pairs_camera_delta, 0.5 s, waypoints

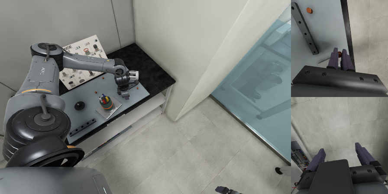R 414 523 605, 0 51 86, 58 70 -41, 94. L -136 1 864, 1 50 86, 22 84 -49, 13. Base. Head 55 59. Camera 1624, 0 -51 -86

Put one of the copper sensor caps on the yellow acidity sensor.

R: position x=+0 y=+0 z=+0 | L: position x=-77 y=-28 z=-93 rotation rx=-0.2 ry=+0.8 rz=+1.2 grip=-13 | base forward=+0 left=+0 turn_left=+0.0
